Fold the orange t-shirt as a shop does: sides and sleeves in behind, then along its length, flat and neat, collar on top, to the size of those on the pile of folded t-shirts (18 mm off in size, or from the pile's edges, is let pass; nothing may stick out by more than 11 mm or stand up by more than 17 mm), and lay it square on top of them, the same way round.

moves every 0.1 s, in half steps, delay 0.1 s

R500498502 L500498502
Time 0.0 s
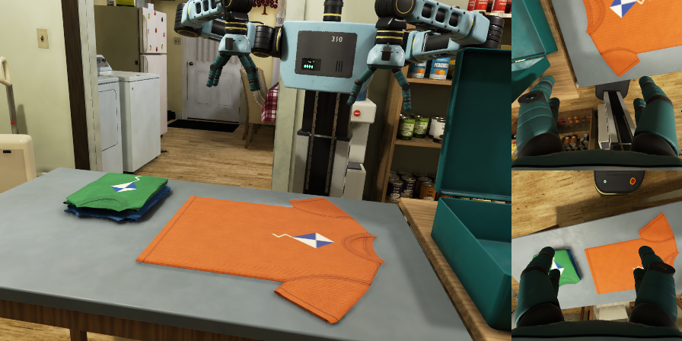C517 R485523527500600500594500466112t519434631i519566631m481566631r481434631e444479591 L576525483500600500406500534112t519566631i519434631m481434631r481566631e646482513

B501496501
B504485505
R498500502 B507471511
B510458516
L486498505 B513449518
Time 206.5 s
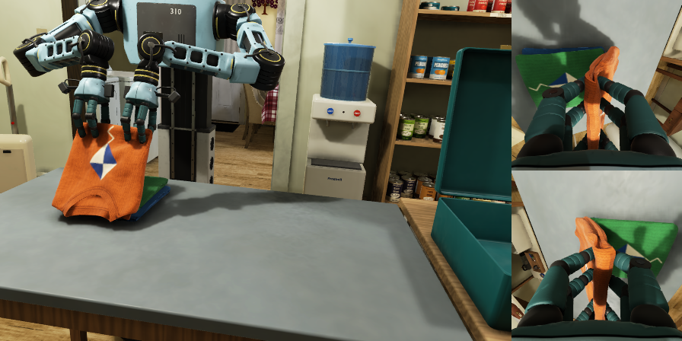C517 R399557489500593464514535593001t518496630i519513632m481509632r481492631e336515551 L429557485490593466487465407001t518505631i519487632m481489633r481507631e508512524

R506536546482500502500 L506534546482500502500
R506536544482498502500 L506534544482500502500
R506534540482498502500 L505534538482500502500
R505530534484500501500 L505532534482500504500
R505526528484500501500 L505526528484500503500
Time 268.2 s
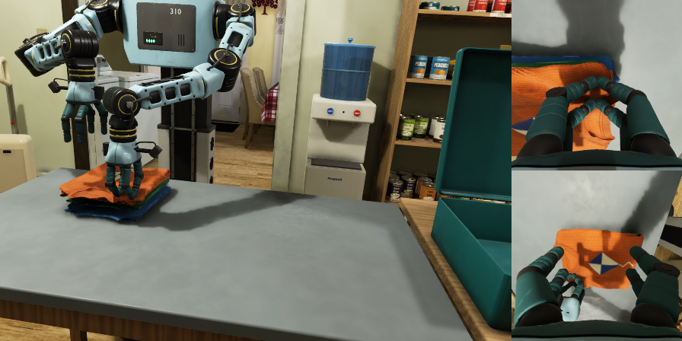C517 R393558495500600500515500599090t519447631i519553631m481553631r481447631e339514548 L425588468500600500485500401000t518506629i519495629m481494629r481505629e477514522

Lt500496498m500508496r500493497
Li500507497m500508497r500494498
Lt500497499i500506497m500507497r500495498
hold
Li500506498
L498500502i500505498m500506498r500495498
Lt500497499m500505498r500496498
L496500502t500498499i500504498r500497499
L494498503i500503499m500504499r500498500
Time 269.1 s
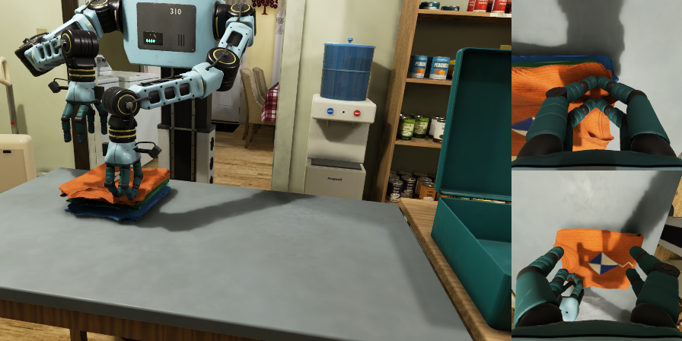C517 R393558495500600500515500599090t519447631i519553631m481553631r481447631e339514548 L425588468500600500485500401000t518507630i519494630m481493630r481505629e477513522

Lt500499500i500502499m500503499r500499500
L494496505
L496492504t500499500i500501500m500502499r500499500
L498486504t500499500m500501500r500501500
L502478504i500500501
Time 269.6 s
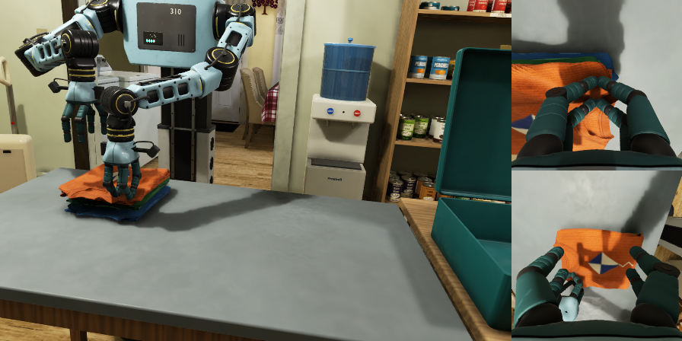C517 R393558495500600500515500599090t519447631i519553631m481553631r481447631e339514548 L424587468500600500485500401000t518507630i519494630m481493630r481506630e476513522

L504478504
Lt500499500m500501500
hold
Lt500502501i500498500m500498501r500502501
Lt500502500
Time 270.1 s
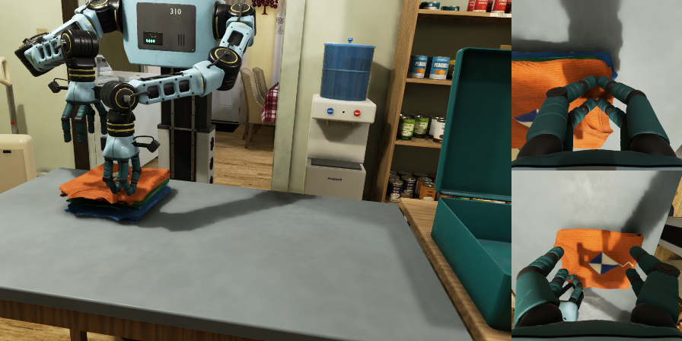C517 R393558495500600500515500599090t519447631i519553631m481553631r481447631e339514548 L424584468500600500485500401000t518507631i519493631m481493631r481508630e478513521

Lr500501501
L500498504m500499500
hold
L500496504t500512500i500488500m500488500r500512500
L502494504t500524500i500476500m500476500r500524500
L505488506t500533500i500466500m500466500r500534500
L505484508t500533500i500465500m500465500r500535500
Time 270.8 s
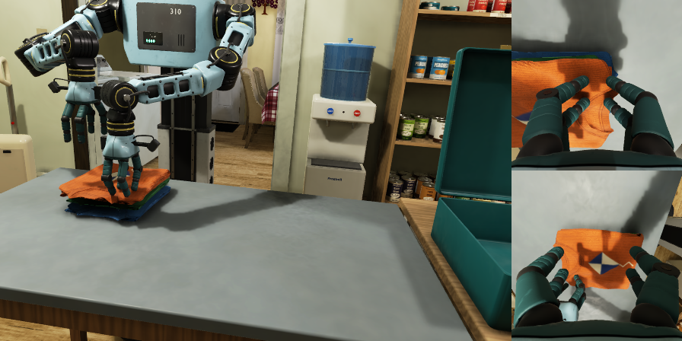C517 R393558495500600500515500599090t519447631i519553631m481553631r481447631e339514548 L424583469500600500485500401043t518531631i519472632m481472632r481529632e478513521

L507478511m500475499
L509474513i500486499r500514499
L510470517
L510466519
L512464523e532490493
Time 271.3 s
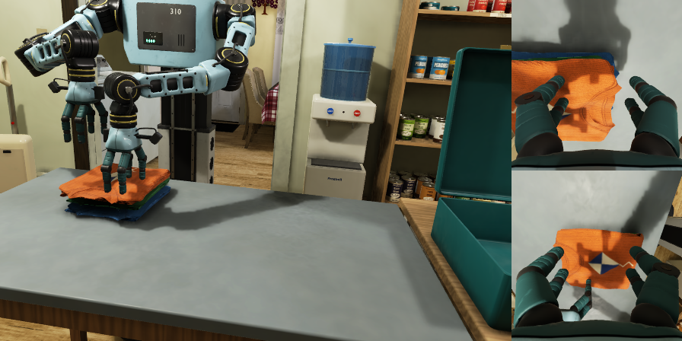C517 R393558495500600500515500599090t519447631i519553631m481553631r481447631e339514548 L426578471500600500485500401089t518553631i519447631m481447631r481553631e484513521

L514460525
L515460529
L515458529
L517460531
L515460531
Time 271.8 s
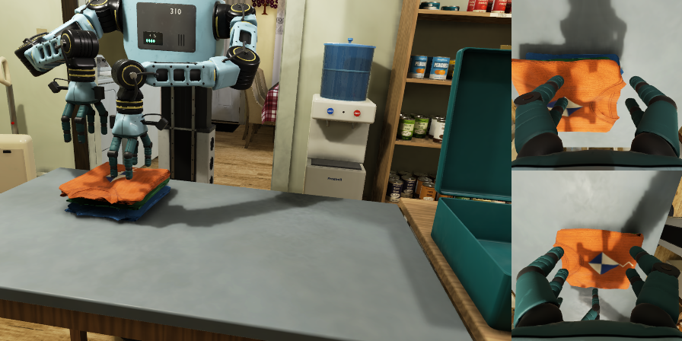C517 R393558495500600500515500599090t519447631i519553631m481553631r481447631e339514548 L428571475500600499485499401090t518553631i519447631m481447631r481553631e490511520

L515462533
L517462535
L517464535
L517466535
L515468533
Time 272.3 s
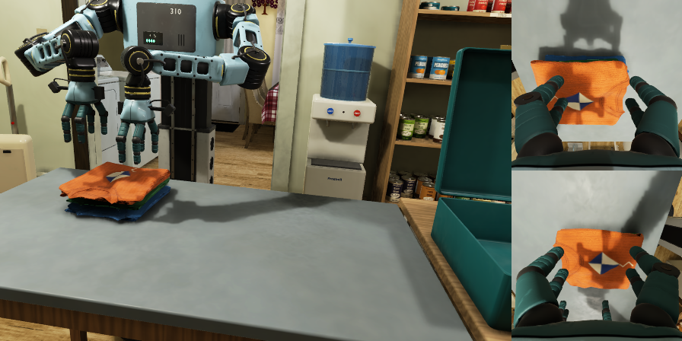C517 R393558495500600500515500599090t519447631i519553631m481553631r481447631e339514548 L432563482500600499485499401090t518553631i519447631m481447631r481553631e498511520

L513472531
L513476529
L510480525
L510484521
L505488516
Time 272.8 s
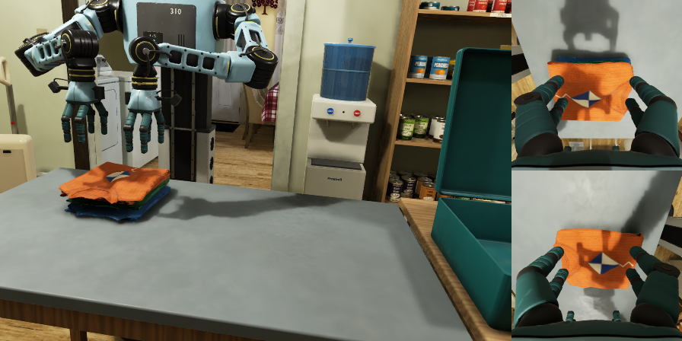C517 R393558495500600500515500599090t519447631i519553631m481553631r481447631e339514548 L434559487500600500485500401090t518553631i519447631m481447631r481553631e502510521

L505492512
hold
hold
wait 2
R499496506498500500500t500488500i500512500m500512500r500488500 L505496506498500500500t500512500i500488500m500488500r500512500
R495492512496500500500t500487500i500513500m500513500r500487500 L507492509t500513500i500487500m500487500r500513500
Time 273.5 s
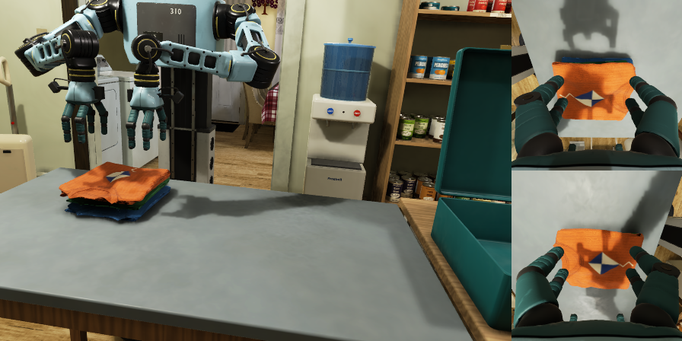C517 R393558495500600500515500599090t519447631i519553631m481554631r481447631e339514548 L434558488500600500485500401091t518553631i519447631m481447631r481553631e503510521

R492488519494500501500 L513488515494500501500
R488484525492500501500 L518484520492500501500
R485480532490500501500 L524480526490500501500
R479478538488500503500 L529478531488500501500
R478474542486500503500 L533476535486500501500
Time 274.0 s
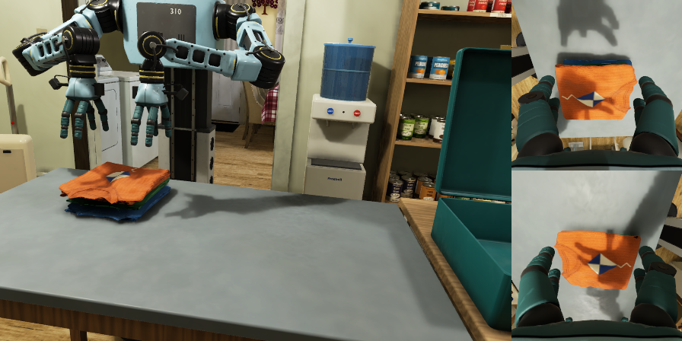C517 R391555499500600495515505599112t519434631i519566631m481566631r481434631e334514552 L438555491499600495485495401112t518566631i519434631m481434631r481566631e509510523

R478474544486500503500 L536474537486500503500
R478472544486500501500 L536472537486500503500
R478474544486500501500 L536472537486500501500
R476474544486500501500 L535474535486500501500
R478474542488500503500 L533474533486500501500
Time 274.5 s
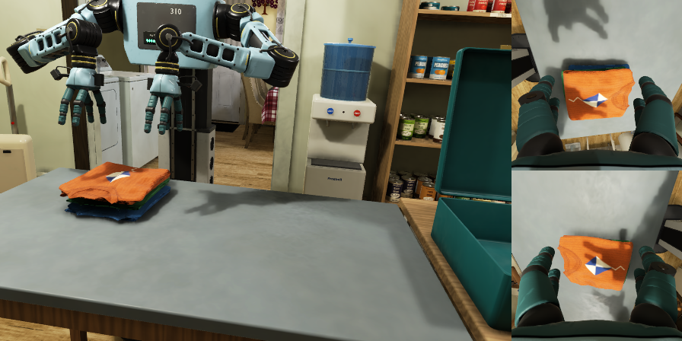C517 R387550506498599485515515598112t519434631i519566631m481566631r481434631e327513557 L444550497498599486485486402112t518566631i519434631m481434631r481566631e517509526

R479476538488500503500 L531476531488500501500
R483480534490500503500 L527480528490500501500
R486484527492500501500 L522484522492500501500
R490488521494500501500 L516488517
R493492513
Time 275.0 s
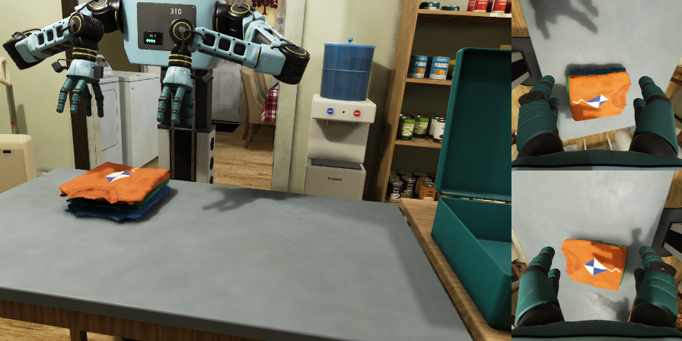C517 R383546513497597477515523596112t519434631i519566631m481566631r481434631e321511563 L450546503496597477485477404112t518566631i519434631m481434631r481566631e525507530

hold
hold
hold
hold
hold
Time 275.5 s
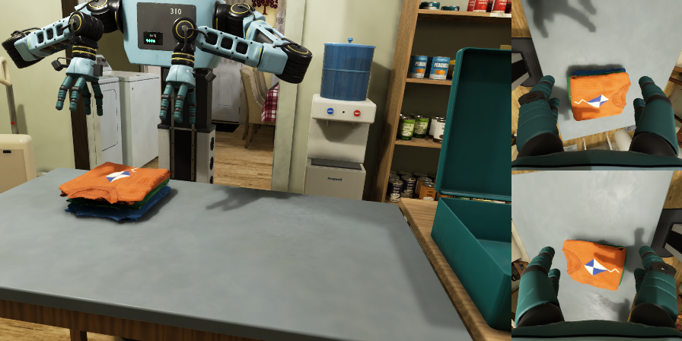C517 R382545514497597476515524596112t519434631i519566631m481566631r481434631e320510565 L451545504497597477485476404112t518566631i519434631m481434631r481566631e526506531

hold
hold
hold
hold
hold
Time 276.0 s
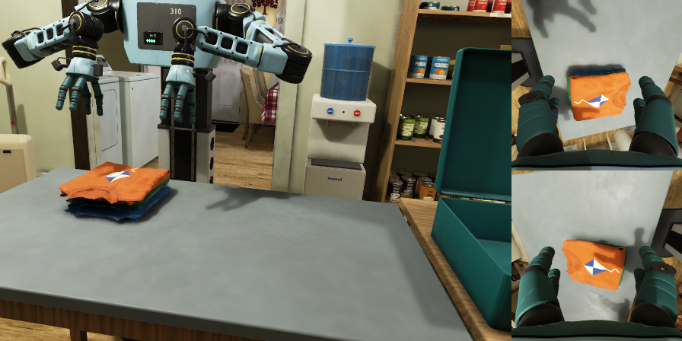C517 R382545514497597476515524596112t519434631i519566631m481566631r481434631e320510565 L451545504497597477485476404112t518566631i519434631m481434631r481566631e526506531

done
